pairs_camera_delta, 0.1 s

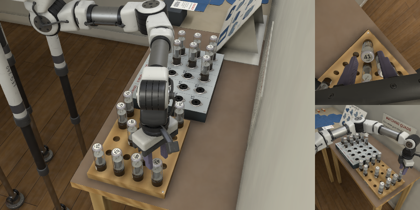R -2 141 912, 3 73 68, -75 47 -47, 42. Base. Camera 861, -1 -72 -69

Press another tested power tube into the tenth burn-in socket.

position x=+1 y=+22 z=+22 | base forward=+0 left=+0 turn_left=+0.0
